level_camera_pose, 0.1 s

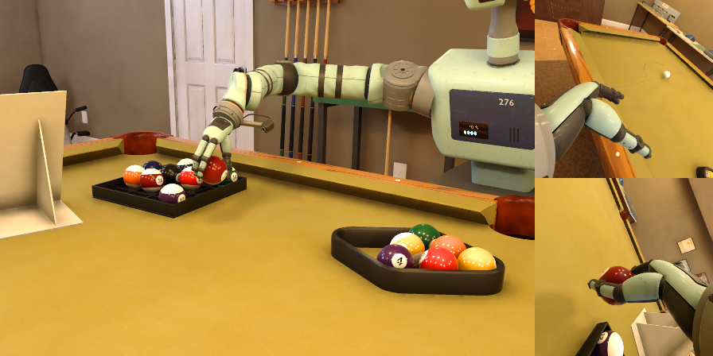R -125 275 1041, -32 94 -13, -30 -23 -93, 28, tips 55 22 97, 18 70 106, 3 54 106. L 797 106 825, -81 47 -36, -54 -35 76, 81, tips 13 10 103, 18 -89 104, 3 -89 105. Base. Camera 379, 0 27 96, 100 0 0
R469569510468594487470477407028t500500500i500500500m500500500 L699527456419547464446465576081t500500500i500500500m500500500 B500500500

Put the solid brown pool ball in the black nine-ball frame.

R479568502464592483481475405013t495508501i500495500m501495498
